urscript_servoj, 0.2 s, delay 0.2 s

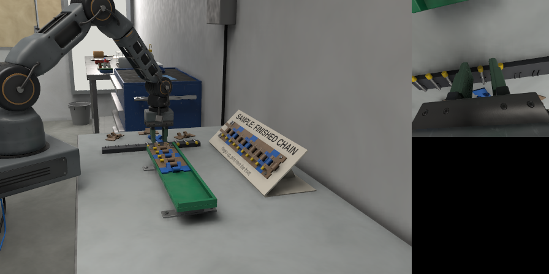R joints 1 45 97 0 38 -62, 538 -4 51, -1 0 -100, -88 48 1, 30. Torso joints 584. Base. Camera -303 -1019 459, 70 65 -29, 69 -73 2
servoj([0.0095, 0.7856, 1.7005, 0.0062, 0.6680, -1.0831])
rq_move(175)
set_torso([0.584])
set_base([0.000, 0.000, 0.0000])

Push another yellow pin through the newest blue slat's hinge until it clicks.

servoj([0.0096, 0.8295, 1.6913, 0.0097, 0.6244, -1.0852])
rq_move(196)
set_base([0.000, 0.000, -0.0002])
